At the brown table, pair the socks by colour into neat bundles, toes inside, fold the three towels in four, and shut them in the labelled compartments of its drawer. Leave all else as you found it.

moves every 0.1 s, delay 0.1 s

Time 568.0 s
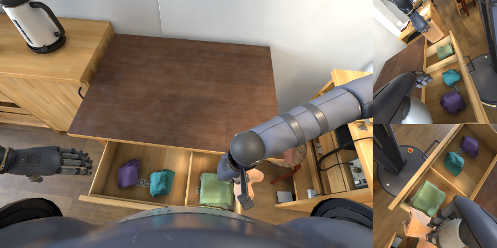C562 R542647276563577491424564510003t514532626i521551626m502550626r487547622l472549609e601566304 L412634278500600500402500482096t515522618i521385619m504385620r488384616l472387596e363533224 E500562

R500520495
R500516497
R500511499
R500505499
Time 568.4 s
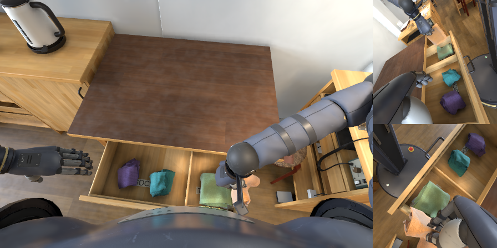C562 R542655273563577491424564510003t514532626i521551626m502550626r487547622l472549609e599572303 L412634278500600500402500482096t515522618i521385619m504385620r488384616l472387596e363533224 E500562

R500501500501500500500
hold
hold
hold
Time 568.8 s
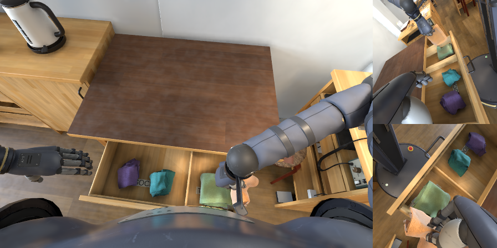C562 R542656273563577491424564510003t514532626i521551626m502550626r487547622l472549609e599573303 L412634278500600500402500482096t515522618i521385619m504385620r488384616l472387596e363533224 E500562

hold
hold
hold
hold
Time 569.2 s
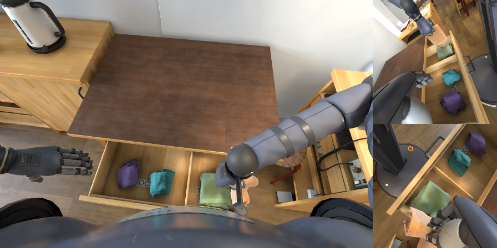C562 R542656274563577491424564510003t514532626i521551626m502550626r487547622l472549609e599573303 L412634278500600500402500482096t515522618i521385619m504385620r488384616l472387596e363533224 E500562

hold
R498501500
R495502500
R494504501
R494507501
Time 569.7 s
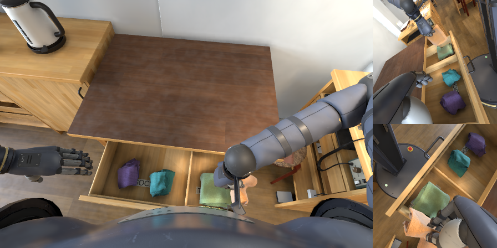C562 R540657274563577492424564510003t514532626i521551626m502550626r487547622l472549609e598573304 L412634278500600500402500482096t515522618i521385619m504385620r488384616l472387596e363533224 E500562

R496509500
R497510500
R498510500
R497510500
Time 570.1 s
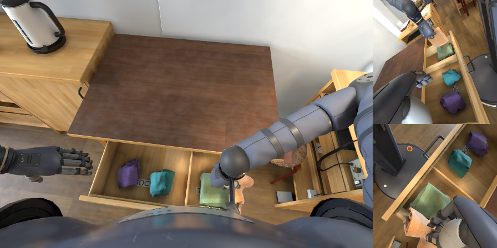C562 R538661274563577491424564510003t514532626i521551626m502550626r487547622l472549609e595576304 L412634278500600500402500482096t515522618i521385619m504385620r488384616l472387596e363533224 E500562

R496510500
R496510501
R495509501
R494508501
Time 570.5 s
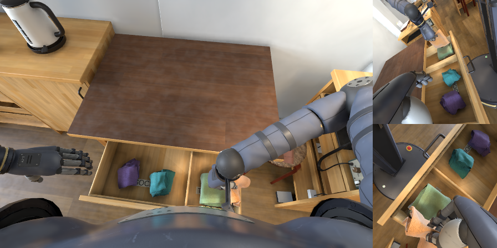C562 R537666274564577491424564510003t514532626i521551626m502550626r487547622l472549609e593579304 L412634278500600500402500482096t515522618i521385619m504385620r488384616l472387596e363533224 E500562

R493508501
R492508501
R492508500
R493508501500500499500
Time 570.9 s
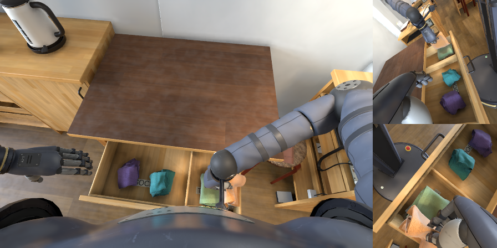C562 R534669275564577491424564510003t514532626i521551626m502550626r487547622l472549609e590582304 L412634278500600500402500482096t515522618i521385619m504385620r488384616l472387596e363533224 E500562

R494508501
R494508501500500499500
R493509500500500499500
R494509501500500498500e488505503
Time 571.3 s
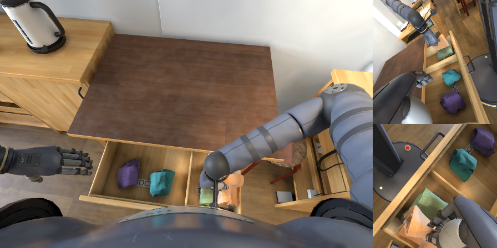C562 R530674275565576491425565510003t514532626i521551626m502550626r487547622l472549609e584586305 L412634278500600500402500482096t515522618i521385619m504385620r488384616l472387596e363533224 E500562

R495508500e490504502
R496507500e493504500
R498506500
R499504500500500499500
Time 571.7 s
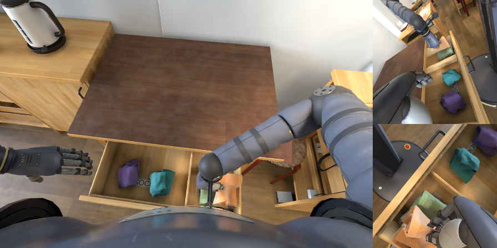C562 R529676275566575491426566510003t514532626i521551626m502550626r487547622l472549609e581588305 L412634278500600500402500482096t515522618i521385619m504385620r488384616l472387596e363533224 E500562

hold
hold
R500500501
hold
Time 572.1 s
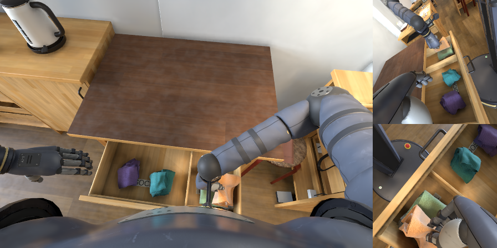C562 R528677275566574491426567510003t514532626i521551626m502549626r487547622l472549609e580588305 L412634278500600500402500482096t515522618i521385619m504385620r488384616l472387596e363533224 E500562

hold
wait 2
R499502500
R498504500
R496506500
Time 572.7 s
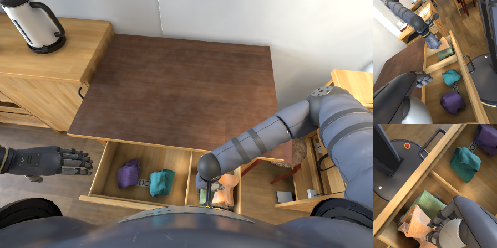C562 R528678275566574491426567510003t514532626i521551626m502549626r487547622l472549609e580588305 L412634278500600500402500482096t515522618i521385619m504385620r488384616l472387596e363533224 E500562

R495507500
R494508500500500501500
R494508501
R495508501500501501500
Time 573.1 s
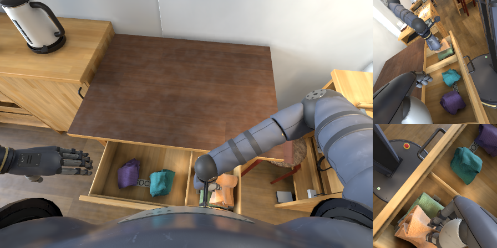C562 R526681275566575491426566510003t514532626i521551626m502550626r487547622l472549609e578591305 L412634278500600500402500482096t515522618i521385619m504385620r488384616l472387596e363533224 E500562

R495508500
R495509500500500501500
R495509501500500502500
R495508501501500503500
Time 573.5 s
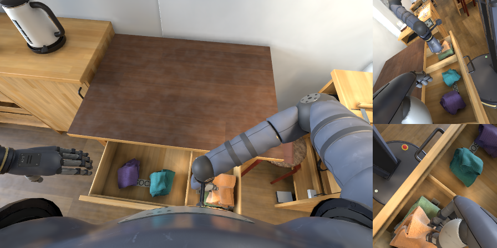C562 R524685276565576491425565510003t514532626i521551626m502550626r487547622l472549609e576593304 L412634278500600500402500482096t515522618i521385619m504385620r488384616l472387596e363533224 E500562

R495508501501500503500
R495508500500500503500
R495508500500500503500
R495508501501500504500
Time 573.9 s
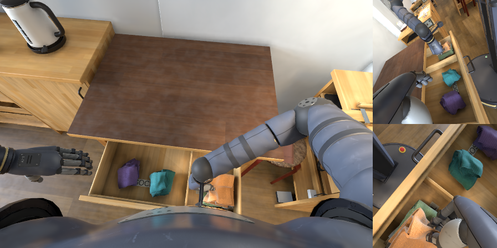C562 R521688276561578491422562510003t514532626i521551626m502550626r487547622l472549609e576595302 L412634278500600500402500482096t515522618i521385619m504385620r488384616l472387596e363533224 E500562

R496508501501500505500
R497507500501500505500
R497506500501500505500
R497505501500500504500
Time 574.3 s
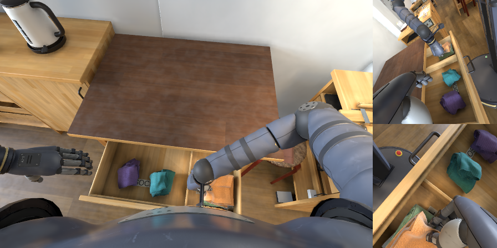C562 R519692276556582492418557511003t514533625i521551626m501550626r487547622l472549609e577597301 L412634278500600500402500482096t515522618i521385619m504385620r488384616l472387596e363533224 E500562

R499503500500500502500
R499502500
R500501500500500501500
hold
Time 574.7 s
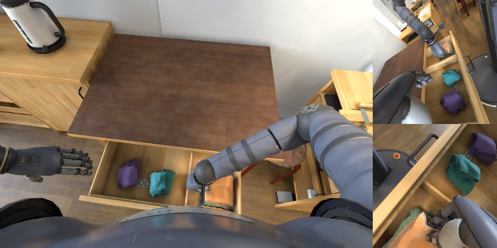C562 R518694277553584493416553511003t514533625i521551626m501550626r487547622l472549609e578598300 L412634278500600500402500482096t515522618i521385619m504385620r488384616l472387596e363533224 E500562

hold
R501500500501500504500t505540482r500501500
R501499500501500508500t504528489i499489495m502497496r500507501l499506501e514497497
R501499499501500509500t502503498i500510501m502513500r499518501l498516501
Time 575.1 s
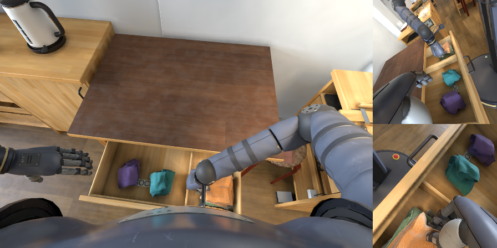C562 R518694277550586493415551511003t514533625i521552626m501550626r487547622l472549609e580598299 L412634278500600500402500482096t515522618i521385619m504385620r488384616l472387596e363533224 E500562

R501499500501500509500t501486499i500522500m501523500r500525500l500527500
R501498499501501509500t501481499i499521498m502517499l501519500
R501498500501501509500t500481500i499517498m502514499r501508499
R500498500501500509500t500487499i500506499m501506499r501506499l501506499
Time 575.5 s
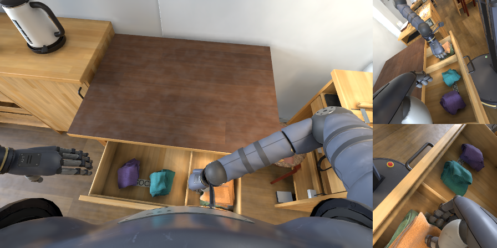C562 R518693277538592495408538512032t515524624i521571626m503570626r487571622l472573610e587597297 L412634278500600500402500482096t515522618i521385619m504385620r488384616l472387596e363533224 E500562

R500498500501500509500t500492499i500501500
R501498500501500508500t500501500
R501497500501500507500t500505501
R499496500501500506500
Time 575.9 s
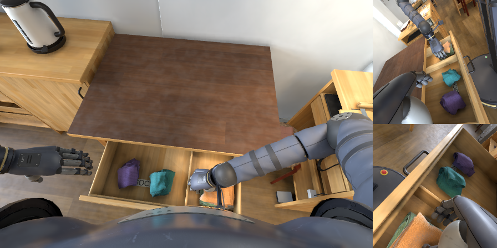C562 R517692277525597496404526513050t515512623i521577625m504576625r488577622l473579609e594596292 L412634278500600500402500482096t515522618i521385619m504385620r488384616l472387596e363533224 E500562

R499496500501500504500
R498495500501500503500
R498494500500500503500
R498491500
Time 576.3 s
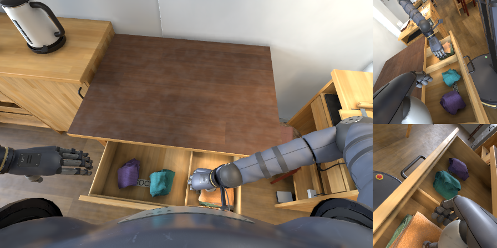C562 R517690277518598498403519513045t515517624i521577625m504576625r488577622l473579609e598596290 L412634278500600500402500482096t515522618i521385619m504385620r488384616l472387596e363533224 E500562

R497488501
R497486501e499493507
R497484501e499491508
R496482500500500499500
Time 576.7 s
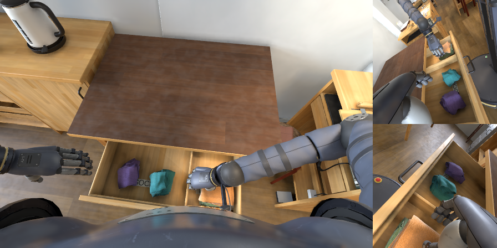C562 R515685277517599497402517513045t515517624i521577625m504576625r488577622l473579609e599594291 L412634278500600500402500482096t515522618i521385619m504385620r488384616l472387596e363533224 E500562

R495481500500500498500
R494480500500500497500
R493481501
R492484501499500499500
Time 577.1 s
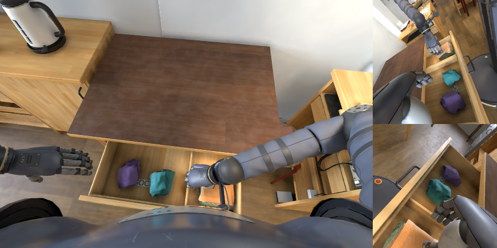C562 R513676277520598498403520513045t515517624i521577625m504576625r488577622l473579609e597590296 L412634278500600500402500482096t515522618i521385619m504385620r488384616l472387596e363533224 E500562

R492488502
R495493501
hold
hold
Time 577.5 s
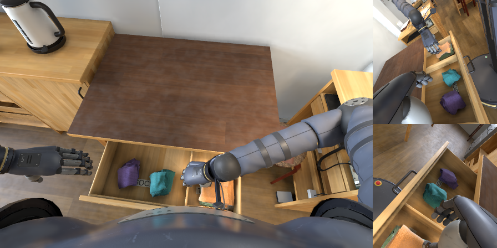C562 R510671278520598497403521513045t515517624i521577625m504576625r488577622l473579609e596588298 L412634278500600500402500482096t515522618i521385619m504385620r488384616l472387596e363533224 E500562

hold
R503495505t500491500i500509500m500509500r500509500l500509500
R505488511t500483500i500517500m500517500r500516500l500516498
R508481517500501501500t500479500i500523500m500522501r500518500l500519494
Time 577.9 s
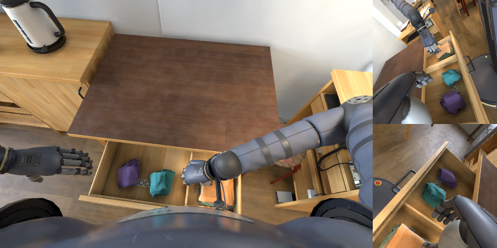C562 R511670279520598497403521513055t515512625i521582625m504582625r488582622l472585610e596587298 L412634278500600500402500482096t515522618i521385619m504385620r488384616l472387596e363533224 E500562

R512476522500502501500t500483499m500517500r500514500
R515476525500502502500m500509500r500510500e517468503
R516478526501502502500t500497500l500501500e518467501
R519481527501503502500t500499500l500499501
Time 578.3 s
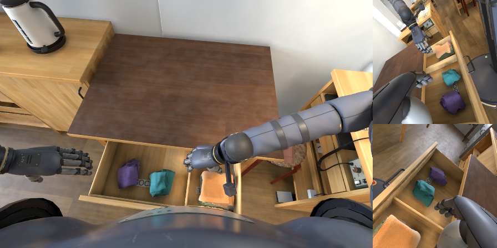C562 R516660289518598497403518516095t515492624i521602625m504602625r488601622l472601604e603576299 L412634278500600500402500482096t515522618i521385619m504385620r488384616l472387596e363533224 E500562

R520484527500503502500l499500500
R522486527500503502500l500501500
R523487527501503503500
R524488527501504503500l500502499
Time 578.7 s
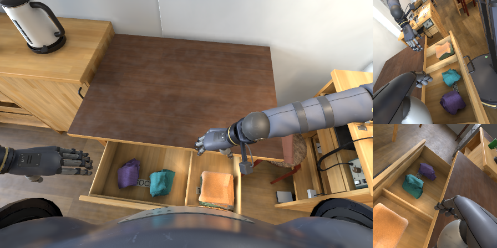C562 R526653301514599497403514520095t515492624i521602625m504602626r488602622l472600605e611563297 L412634278500600500402500482096t515522618i521385619m504385620r488384616l472387596e363533224 E500562

R525489525501504503500e519486482
R526490525501504504500e521493477
R528491525501504504500e519495477
R529493525501504504500e517496478
